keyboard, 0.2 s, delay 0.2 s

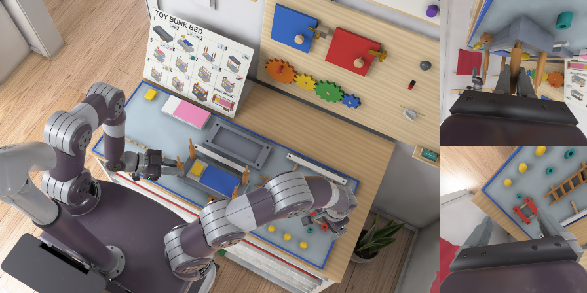R 316 1320 365, 0 100 0, -53 0 85, 94. L -149 1379 574, 91 42 3, -4 0 100, 19. Base. Camera 2188, -1 90 43, 100 1 0

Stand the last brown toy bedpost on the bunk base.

L> f6 s1 x10
